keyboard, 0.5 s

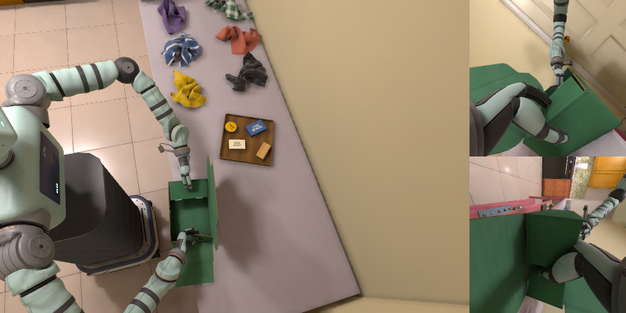R -32 1148 173, 70 66 27, -28 -10 96, 0, tips 15 36 104, 17 46 105, 4 43 105. L -81 1104 375, 16 88 -46, -27 48 83, 55, tips 13 -1 105, 18 -68 106, 4 -70 105. Base. Camera 1180, 9 91 41, 99 -10 0

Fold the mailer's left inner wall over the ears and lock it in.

R> thumb -1 0 2 L> d5 f27 w4 i13 e2 l4 x6 thumb 0 -5 0 index 0 -1 0 middle 0 -2 0
